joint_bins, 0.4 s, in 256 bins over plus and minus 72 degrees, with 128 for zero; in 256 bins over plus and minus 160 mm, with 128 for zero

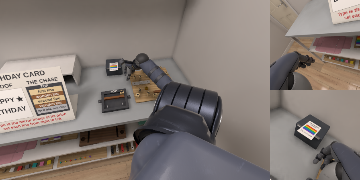R joints -9 41 30 94 39 -65 28, 452 -590 79, 17 20 -96, 73 -68 -1, 21, tips 15 22 125, 15 72 125, 6 43 73, -10 40 64, -21 39 58. L joints 57 46 -70 95 38 -62 54, 611 227 99, 0 0 -100, -100 0 0, 96, tips 15 12 123, 21 -106 124, 4 -106 125, -13 -107 122, -28 -104 102. Torso joints 794. Base. Head -60 48. Camera 90 -69 653, 33 -58 -75, -87 -50 0

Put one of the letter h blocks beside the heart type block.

137 146 123 94 146 136 91 55 128 128 128 128 128 128 128 128 128 128 128 129 128 128 128 128 128 128 128 128 128 128 255 128 128 128 128 128 128 128 128 128 128 128 128 128 128 128 128 128 128 128 128 128
